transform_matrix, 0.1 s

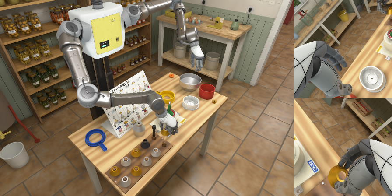R 677 -63 118, -25 0 -97, 89 40 -23, 39, tips 14 23 134, 26 76 135, 7 81 135, -11 45 64. L 542 408 282, 0 0 -100, -91 41 0, 42, tips 14 -21 134, 26 -80 135, 7 -80 135, -11 -44 71. Base. Camera 1123 -688 971, -54 56 -63, 72 69 -1
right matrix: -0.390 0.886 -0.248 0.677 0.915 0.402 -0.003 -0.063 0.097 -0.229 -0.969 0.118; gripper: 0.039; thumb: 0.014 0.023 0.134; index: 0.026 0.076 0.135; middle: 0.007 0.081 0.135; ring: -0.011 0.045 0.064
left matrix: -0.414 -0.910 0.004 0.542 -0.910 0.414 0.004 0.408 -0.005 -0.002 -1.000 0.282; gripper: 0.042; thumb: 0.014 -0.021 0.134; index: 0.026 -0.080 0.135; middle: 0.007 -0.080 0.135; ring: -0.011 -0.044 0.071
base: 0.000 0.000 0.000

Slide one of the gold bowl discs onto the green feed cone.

right matrix: -0.430 0.867 -0.252 0.657 0.896 0.444 0.002 -0.030 0.113 -0.225 -0.968 0.156; gripper: 0.025; thumb: 0.013 0.027 0.134; index: 0.026 0.075 0.135; middle: 0.007 0.076 0.134
left gripper: 0.043; thumb: 0.014 -0.022 0.134; ring: -0.011 -0.044 0.070
